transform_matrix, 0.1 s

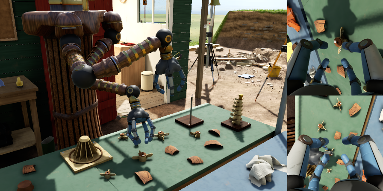R 702 -229 369, 8 22 -97, 44 -88 -17, 61, tips 0 -39 179, 42 0 179, 0 42 178, -42 0 178. L 591 -340 97, 42 -46 -78, -90 -10 -42, 63, tips 0 41 179, 42 0 179, 0 -41 179, -42 0 179. Base. Camera 1078 -1436 769, -38 87 -33, 92 40 0
right matrix: 0.893 0.443 0.078 0.702 0.418 -0.880 0.224 -0.229 0.168 -0.168 -0.971 0.369; gripper: 0.061; thumb: 0.000 -0.039 0.179; index: 0.042 0.000 0.179; middle: 0.000 0.042 0.178; ring: -0.042 0.000 0.178
left matrix: -0.114 -0.900 0.422 0.591 -0.882 -0.104 -0.460 -0.340 0.458 -0.424 -0.781 0.097; gripper: 0.063; thumb: 0.000 0.041 0.179; index: 0.042 0.000 0.179; middle: 0.000 -0.041 0.179; ring: -0.042 0.000 0.179
base: 0.000 0.000 0.000

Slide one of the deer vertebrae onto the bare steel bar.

right matrix: 0.893 0.444 0.078 0.702 0.418 -0.880 0.224 -0.229 0.168 -0.168 -0.971 0.369; gripper: 0.056; thumb: 0.000 -0.037 0.179; index: 0.038 0.000 0.179; middle: 0.000 0.038 0.178; ring: -0.038 0.000 0.178
left matrix: -0.159 -0.905 0.395 0.593 -0.890 -0.042 -0.453 -0.361 0.427 -0.423 -0.799 0.079; gripper: 0.058; thumb: 0.000 0.039 0.179; index: 0.040 0.000 0.179; middle: 0.000 -0.039 0.179; ring: -0.040 0.000 0.179
